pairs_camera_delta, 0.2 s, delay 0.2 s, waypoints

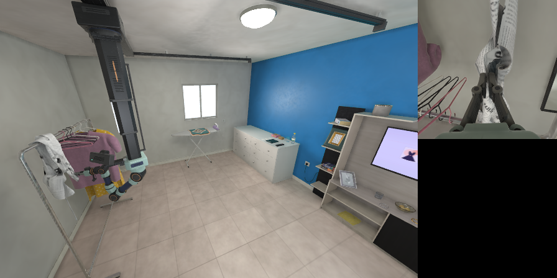R -1219 323 1282, -98 17 -11, 16 35 -92, 3. Base. Camera 1938, -2 -93 -36

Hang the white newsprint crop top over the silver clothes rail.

position x=+1 y=+39 z=+15 rotation rx=-0.2 ry=+0.0 rz=+0.1 grip=+1 | base forward=+0 left=+0 turn_left=+0.0
